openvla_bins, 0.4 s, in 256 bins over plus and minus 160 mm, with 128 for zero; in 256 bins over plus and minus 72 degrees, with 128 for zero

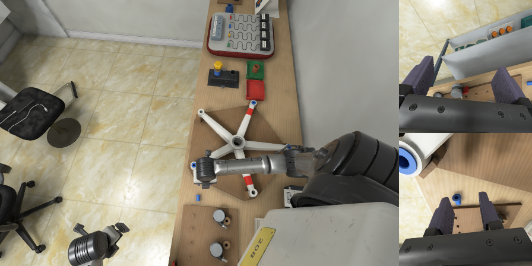R 24 216 831, 1 47 88, 100 -4 1, 42. L -317 398 681, 0 41 91, 62 -72 32, 94. Base. Head -52 66. Camera 952, 0 -41 -91

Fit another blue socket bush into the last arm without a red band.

106 172 144 127 129 129 115 128 128 128 128 128 128 255 128 128 128 128 128
